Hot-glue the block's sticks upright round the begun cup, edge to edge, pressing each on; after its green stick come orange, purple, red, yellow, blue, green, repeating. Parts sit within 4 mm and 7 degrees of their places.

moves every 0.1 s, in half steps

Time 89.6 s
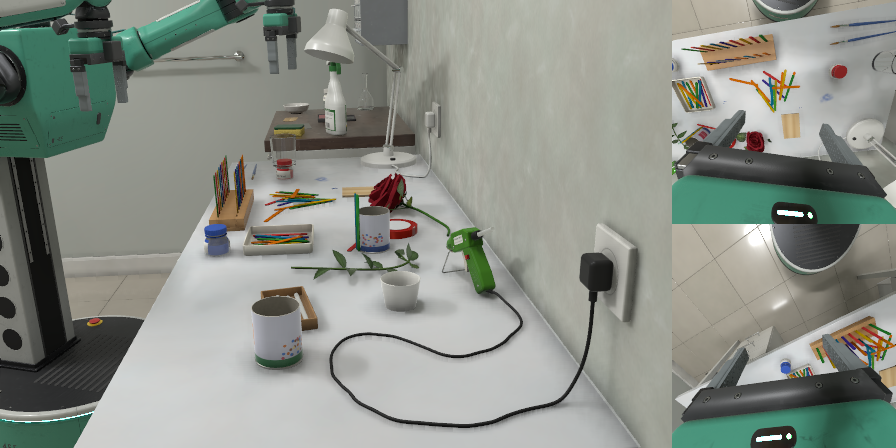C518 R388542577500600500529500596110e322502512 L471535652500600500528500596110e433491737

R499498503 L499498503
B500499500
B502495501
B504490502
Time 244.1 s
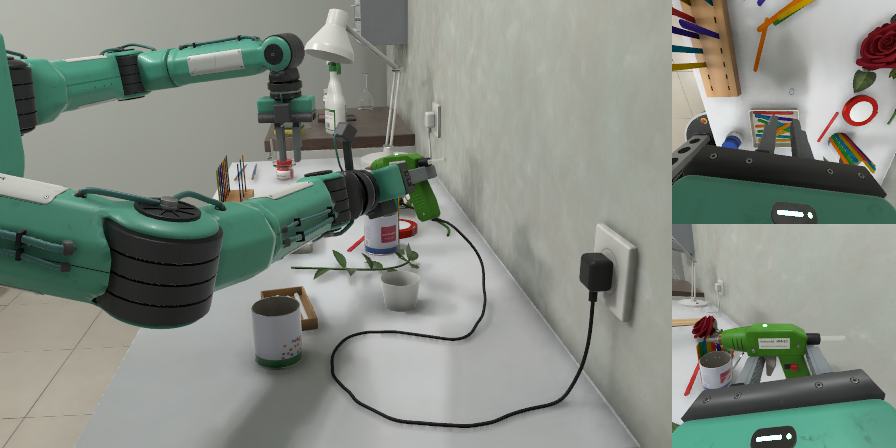C518 R535566511569502572568464436056e462553385 L475575585501600502599500485020e388529611

L418498566501488502500
L416498567503488501500
L417498568502488499500
L417496568502488499500
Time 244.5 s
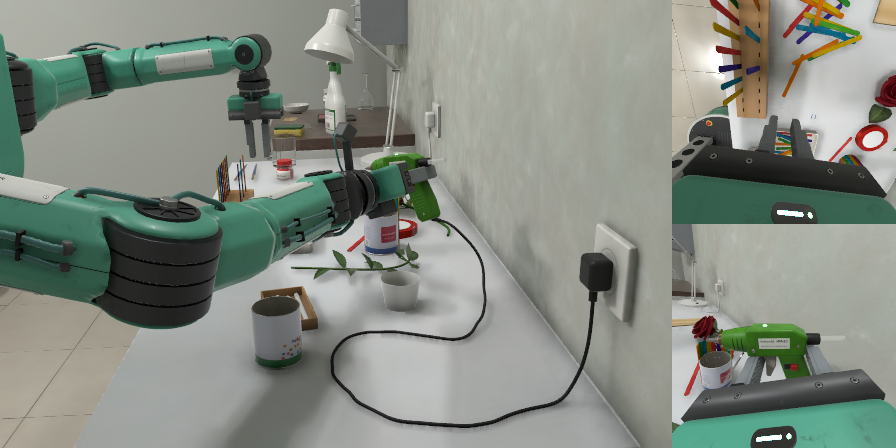C518 R535566511569502572568464436056e462554385 L457575601501600503600499494020e367528613

L421500564501488502500
Re499502505 L428508560501488502500e432500493
L447518544502490499500e452504493
L473524520502492499500
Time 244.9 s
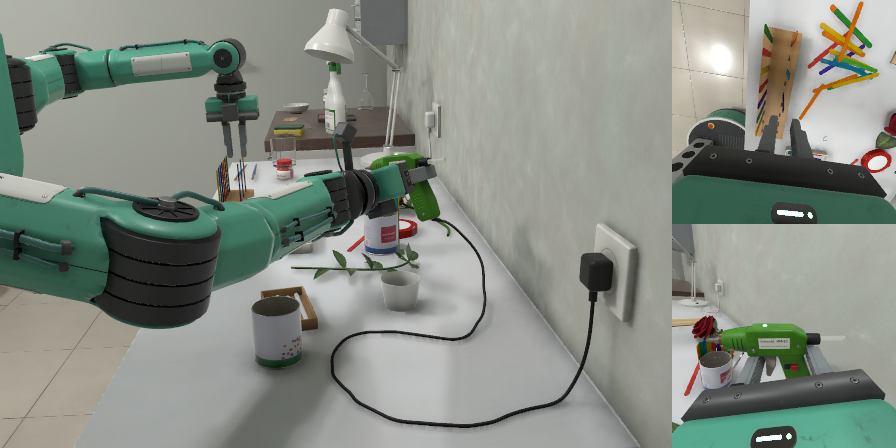C518 R535566511569502572568464436056e462554385 L445577612501600504600499501020e351527612

L490520503
L501508497
hold
hold
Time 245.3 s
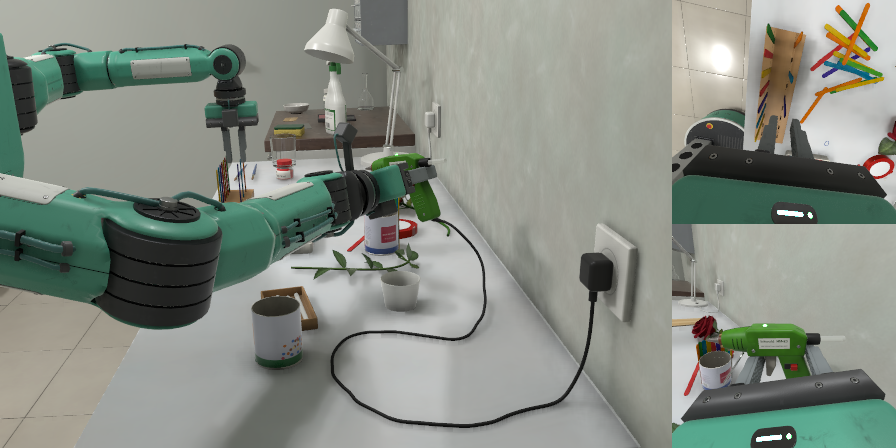C518 R535566511569502572568464436056e462554385 L444580613500600504600500503020e351527612

L496496498
hold
hold
hold
L499514498
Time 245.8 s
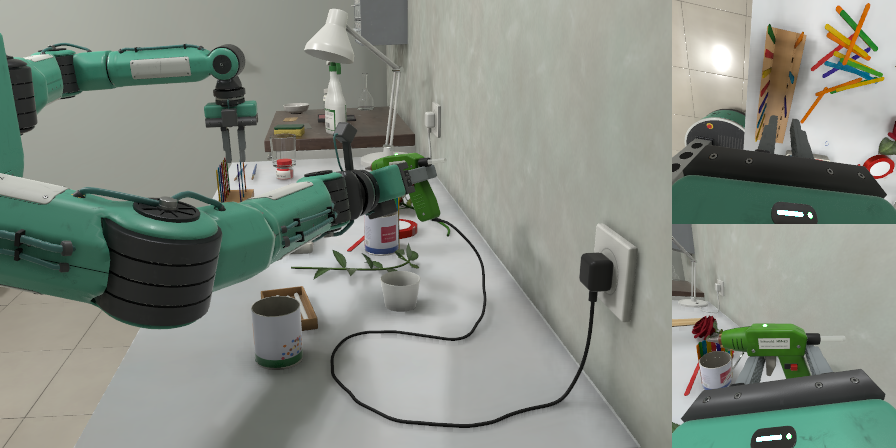C518 R535566511569502572568464436056e462554385 L444580613500600504600500503020e350527612

L499530498
L497536499
L497532499
L498518497
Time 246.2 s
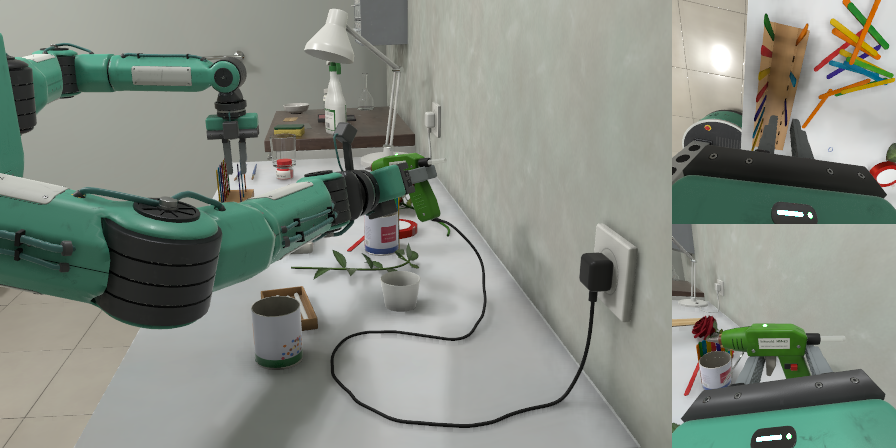C518 R535566511569502572568464436056e462554385 L444587613500600504600500503020e351527612

L498504497
hold
L497496499501500502480
hold
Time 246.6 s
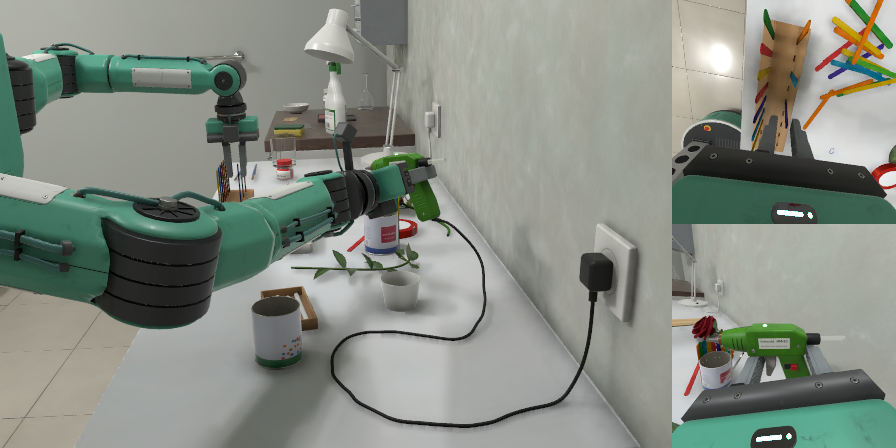C518 R535566511569502572568464436056e462554385 L444589613500600504600500503018e351527612

hold
L499498498
hold
L498492501497500499500
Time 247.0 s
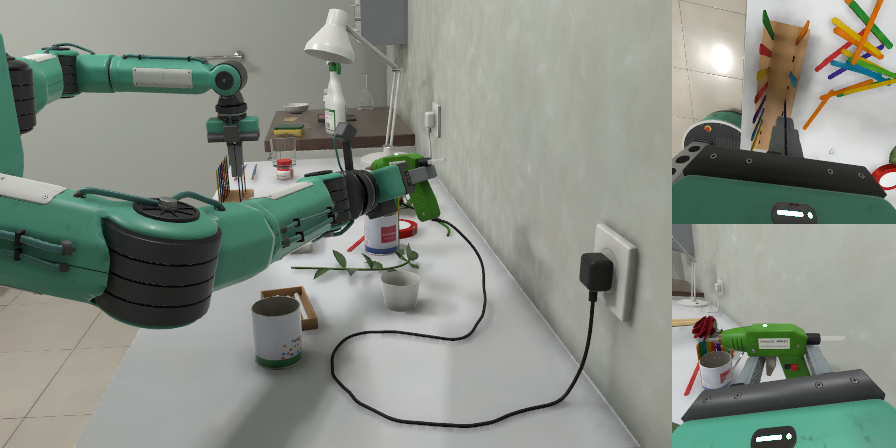C518 R535566511569502572568464436056e462554385 L444589613499600504600501503001e351527612

L498484501495500499500
L498464501
L497442499
L496418498500502500500
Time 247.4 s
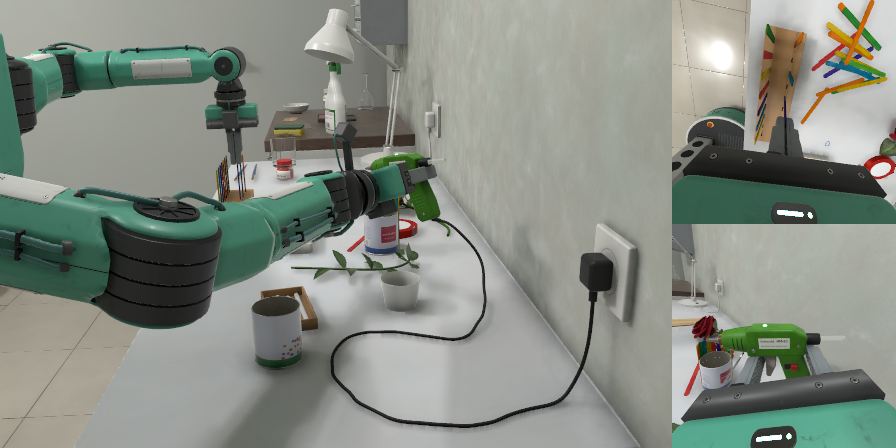C518 R535566511569502572568464436056e462554385 L444580613500600502600500503001e350527612

L498402497
L498394497500508500500e519508505
L502396492498514501500e531510505
L518414471498516501500
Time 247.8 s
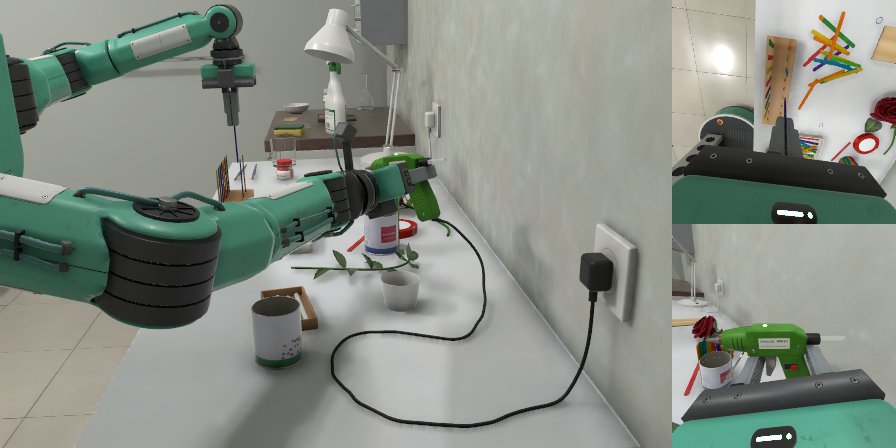C518 R535566511569502572568464436056e462554385 L445557612500600501600500496001e354528612

L536438447500516500500
L551464424500516500500
L557484414500514500500
L560494412500514500500
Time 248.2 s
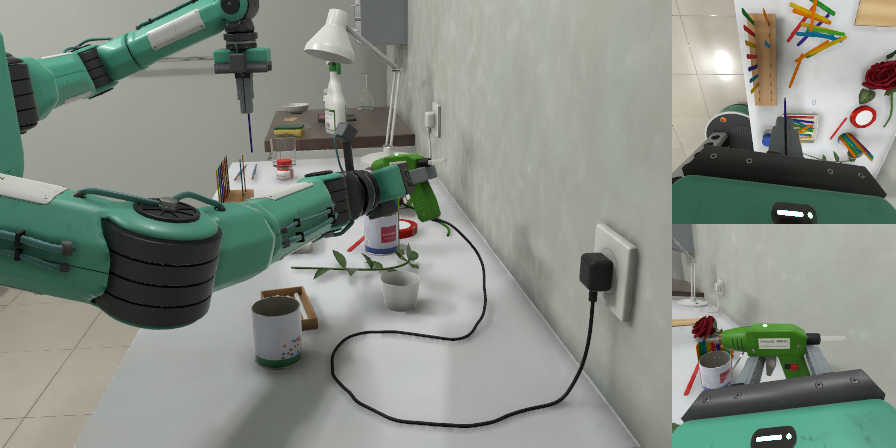C518 R535566510569502572568464436056e462554385 L456551596500600501599500484001e368527613

L560496412500514500500
L560494412500514500500
L560494412500514500500
L559494413500514500500
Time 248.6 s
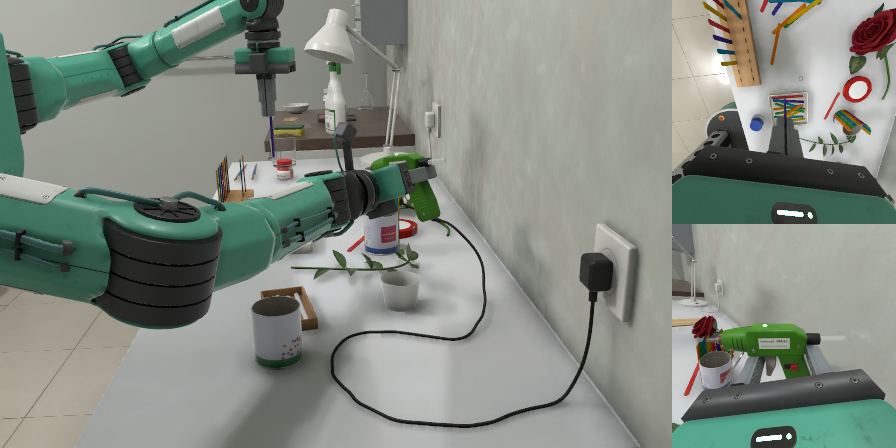C518 R535566511569502572568464436056e462554385 L470550577500600502596501473001e386526611

L559494413497514499500e588492477
L559492413497514499500e586488473
L560492412499514498500
L559494410500514500500
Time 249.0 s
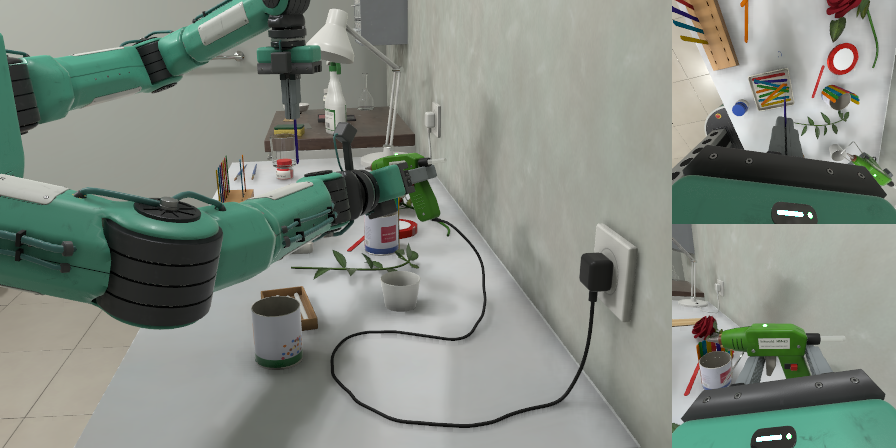C518 R535566511569502572568464436056e462554385 L483550558500600501593500463001e405524605

L560494412500514500500
L559494413500514500500
L558494411499516498500e578478451
L559494413499514498500e575470445
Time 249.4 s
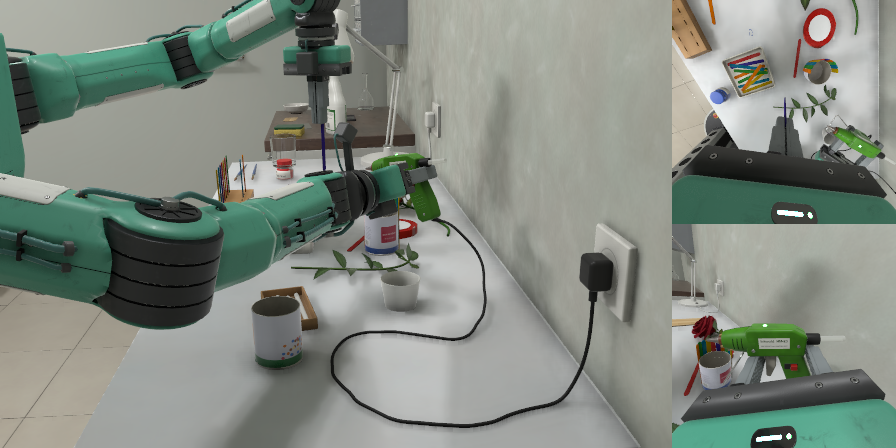C518 R535566511569502572568464436056e462553385 L496549539500600500588500453001e424522595

L556490417499514498500e573478442
L551494429500512500500
L547496445500510500500
L535498464499508498500
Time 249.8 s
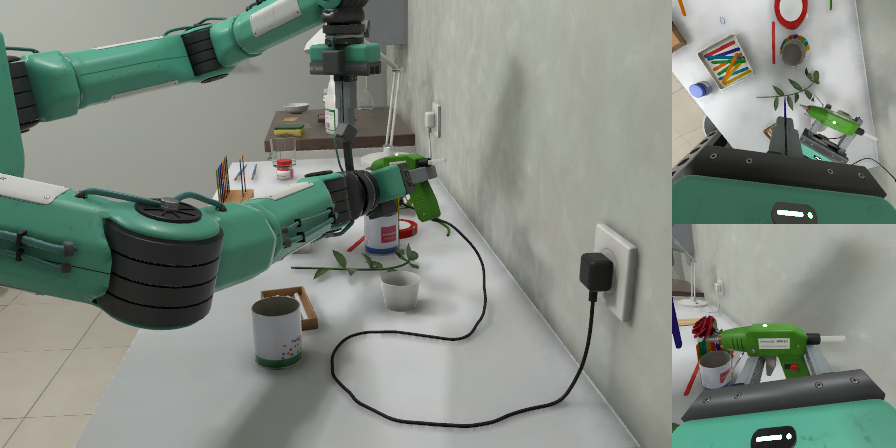C518 R535566510569502572568464436056e462553385 L506548526499600500584501446001e438518583

L524498477
L512496489
hold
hold
L496498498
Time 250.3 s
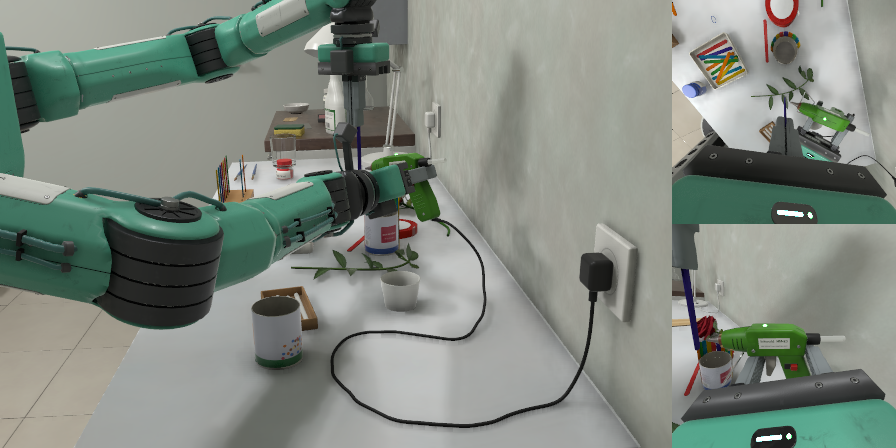C518 R535566511569502572568464436056e462553385 L510548523500600500583500445001e440518580

hold
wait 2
L505498493500502500500
L510500490
L510504490
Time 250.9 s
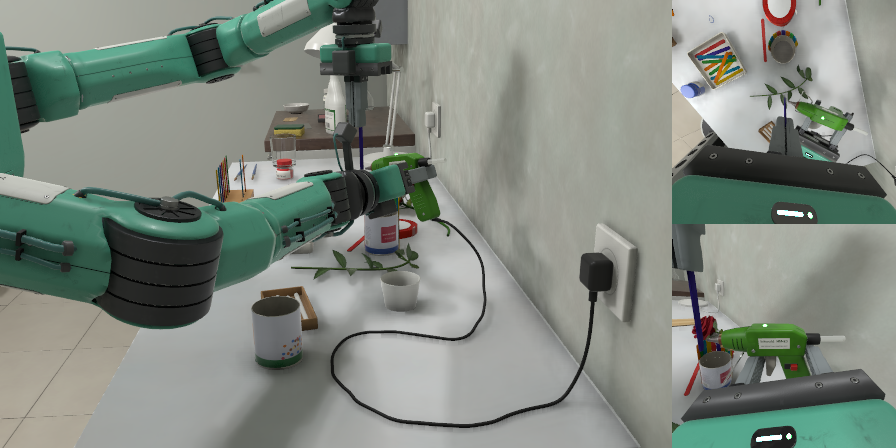C518 R535566511569502572568464436056e462553385 L511548522500600500583500444001e441518578

L504508495
hold
hold
R496496498499500498490
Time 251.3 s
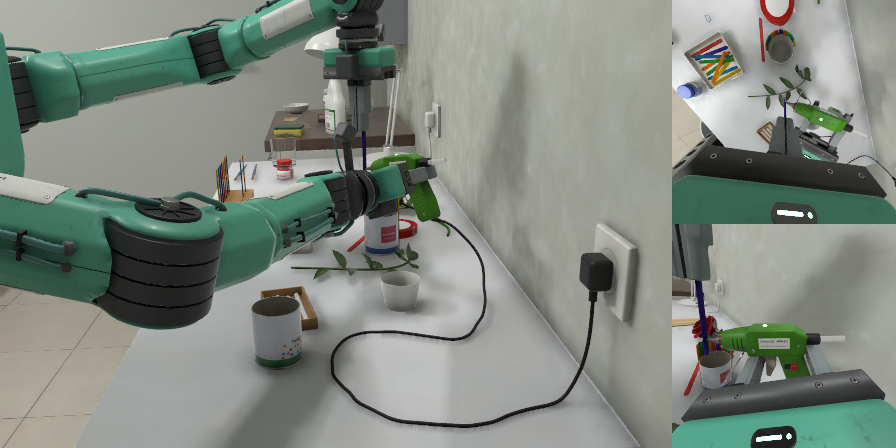C518 R535566511569502572568464436056e462553385 L512550521500600500583500444001e442519578

hold
L498498497
hold
R497496499500500500503
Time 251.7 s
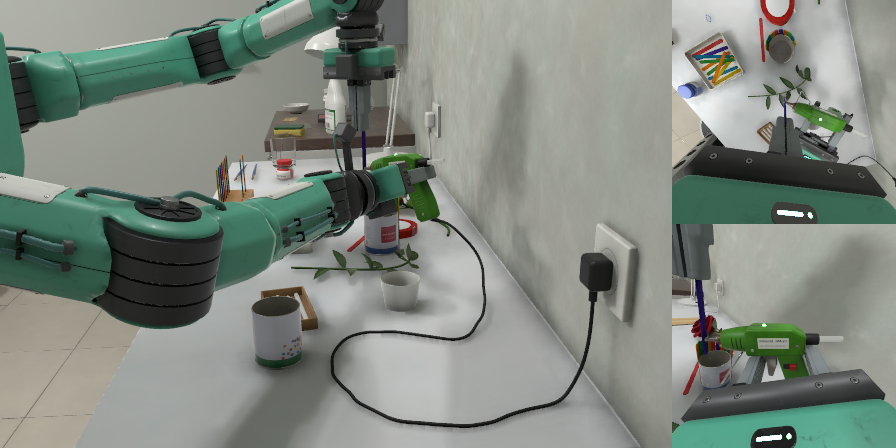C518 R535566510569502572568463436052e462553385 L512550521500600500583500444001e442519578

L498508497
L498518497
L497526499
L497528499
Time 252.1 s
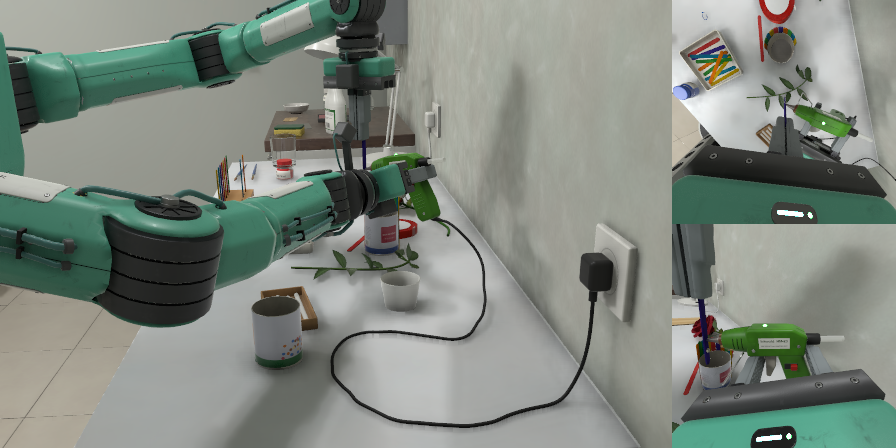C518 R535566511569503572568463436056e462553385 L512554521500600500583500444001e442521579

L499524498
L498518497
L496510498
hold
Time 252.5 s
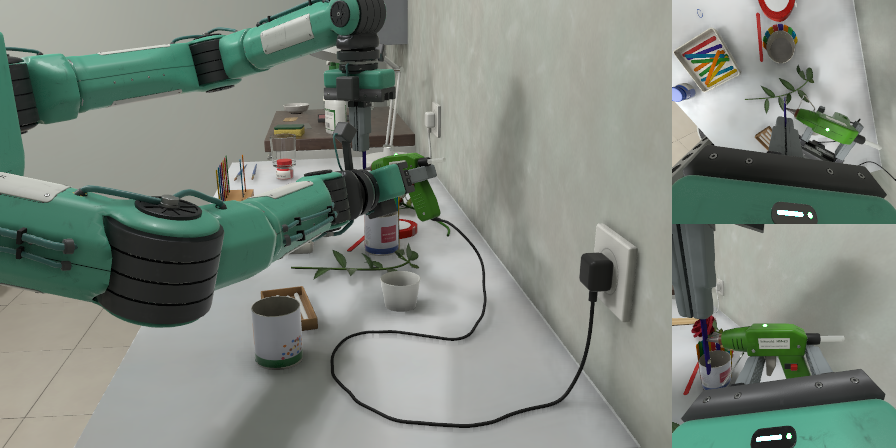C518 R535566511569503572568463436056e462553385 L512558521500600500583500444001e441523579

hold
R498498497502500499490
hold
hold
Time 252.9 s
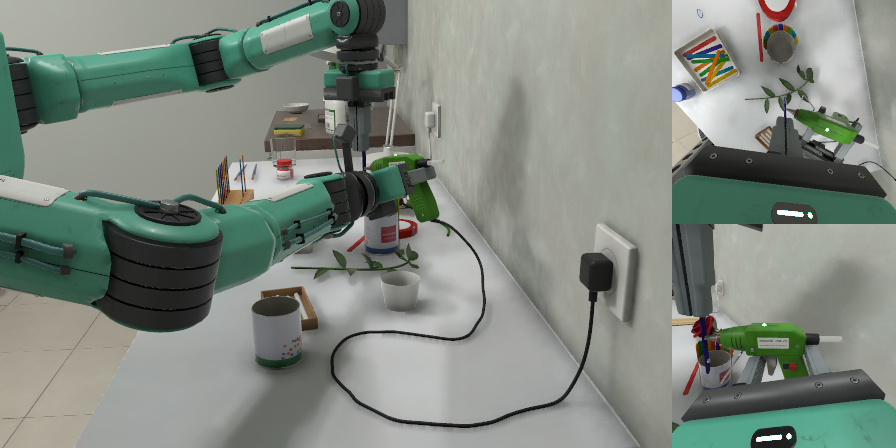C518 R535566510569502572567463436053e462554385 L512558521500600500583500444001e441523579

R497494499
R497494499500500500503
R497496499 L498502497
L497504499
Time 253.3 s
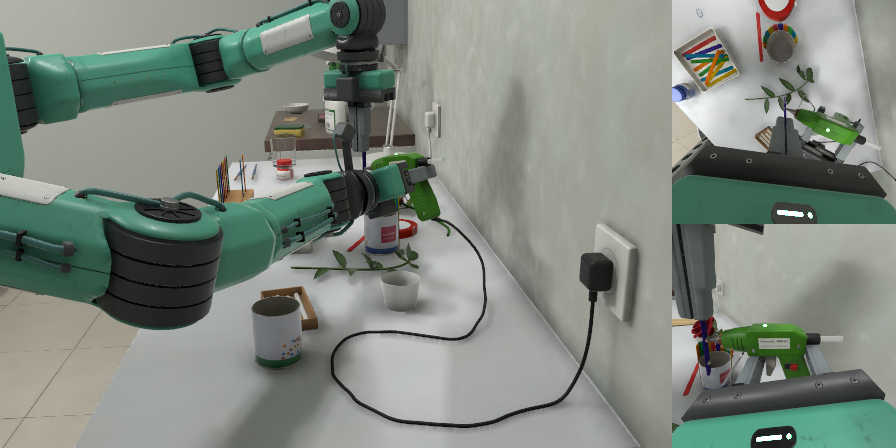C518 R535566511569502572568463436055e462554385 L512559521500600500583500444001e441523579

L486504512500498500500e492500509
L475502533500494500500e476500526
L475498565500486500500e462504538
L482498589500476500500e455506542
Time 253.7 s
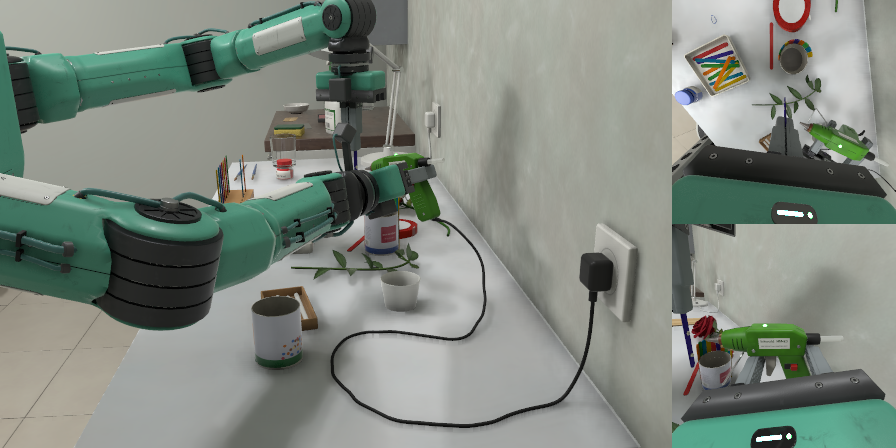C518 R535566511569502572568463436055e462554385 L508559532500600500587500451001e436523585

L487516593500470500500e456510539
L490542579500468500500e461518532
L495570547500470500500
L502586515500474500500
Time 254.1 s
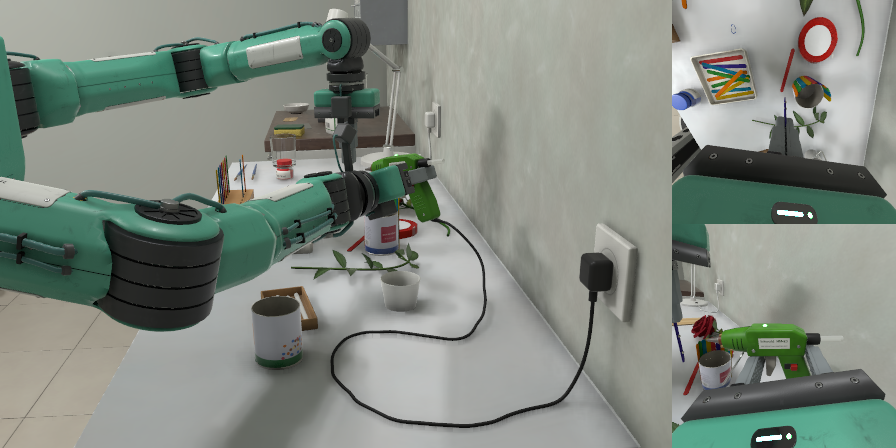C518 R535566511569502572568463436055e462554385 L507571546500600499596500472001e427527593

L508580498500484500500
L513566495500492500500
L514546496
L511530496
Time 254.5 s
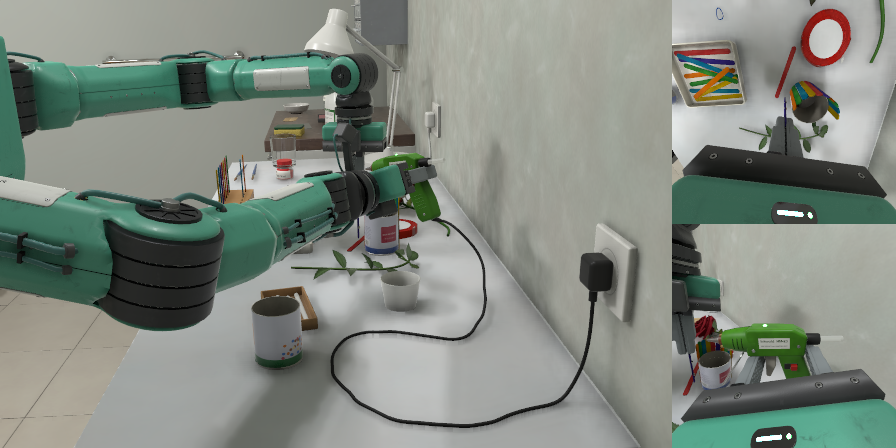C518 R535566510569502572568463436055e462554385 L510585546499600499597500477001e428533592

L505514497
L501502497
hold
hold
hold
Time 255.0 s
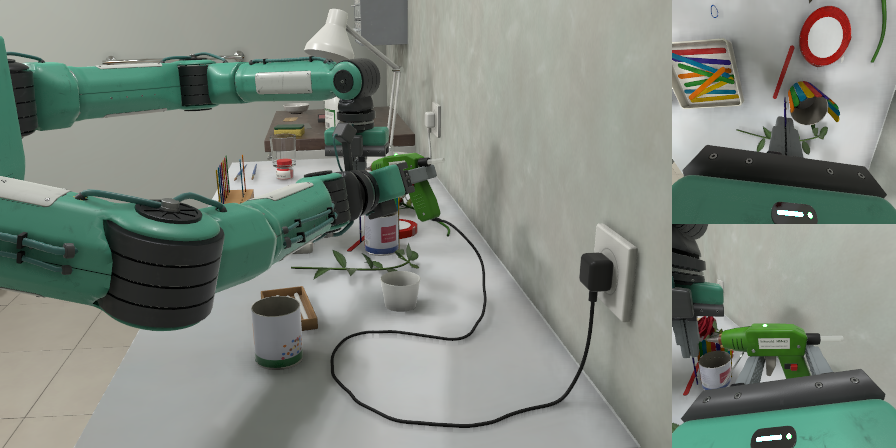C518 R535566511569502572568463436055e462554385 L511586545500600499597500477001e429534591

L502496499500516500500
L505498501500530500500
L504500500500524500500
L503500498502512499500
